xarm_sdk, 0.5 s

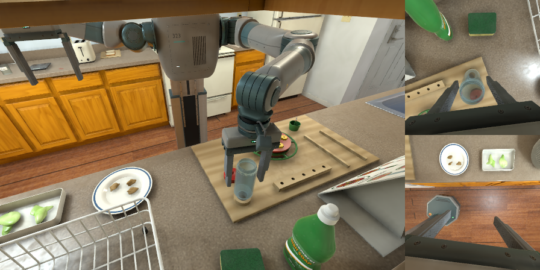R 353 -489 316, 0 0 -100, 0 -100 0, 128. L 735 33 103, 0 0 -100, -6 -100 0, 82. Base. Camera 1059 -147 519, -79 16 -59, 22 98 -3
right.set_servo_cartesian([353.2, -489.1, 315.7, -179.9, 0.1, 0.0])
right.set_gripper_position(850)
left.set_servo_cartesian([734.6, 32.8, 102.7, 179.9, 0.0, -3.4])
left.set_gripper_position(546)
base.move(0.0, 0.0, 0.0)

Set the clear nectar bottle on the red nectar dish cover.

right.set_servo_cartesian([353.4, -489.1, 315.6, -179.9, 0.0, 0.0])
left.set_servo_cartesian([737.4, 33.2, 103.5, 180.0, 0.0, -2.9])
left.set_gripper_position(162)
base.move(0.0, 0.1, 0.0)
